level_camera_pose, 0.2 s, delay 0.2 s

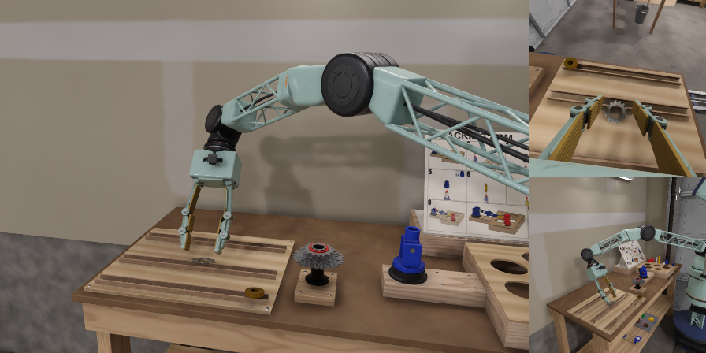R -153 460 999, -13 81 -58, -98 0 21, 74. Base. Camera 519, 0 27 96, 100 -1 0
R462615500487581442402500521074 B500500500

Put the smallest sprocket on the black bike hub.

R462621500487580442402500522074
